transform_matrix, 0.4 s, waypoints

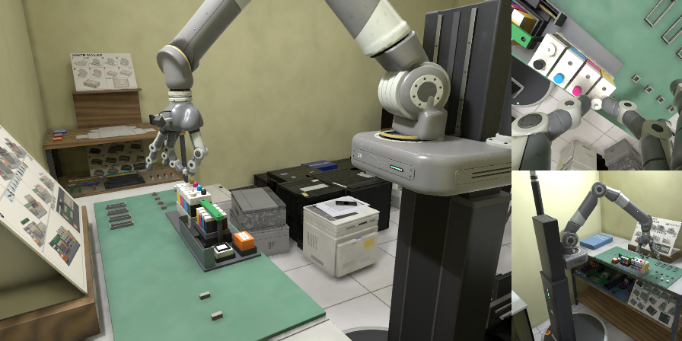R 541 -291 148, 2 -2 -100, 70 -72 2, 12, tips 0 -19 176, 30 100 174, 0 16 178, -30 96 176. Camera 650 628 394, -31 -91 -28, -94 33 -3
matrix: 0.716 0.698 0.016 0.541 0.698 -0.716 -0.015 -0.291 0.001 0.022 -1.000 0.148; gripper: 0.012; thumb: 0.000 -0.019 0.176; index: 0.030 0.100 0.174; middle: 0.000 0.016 0.178; ring: -0.030 0.096 0.176

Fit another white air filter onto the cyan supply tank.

matrix: 0.675 0.738 -0.005 0.542 0.738 -0.674 0.008 -0.233 0.003 -0.009 -1.000 0.127; gripper: 0.000; thumb: 0.000 -0.012 0.173; index: 0.030 0.095 0.176; middle: 0.000 0.004 0.174; ring: -0.030 0.095 0.176
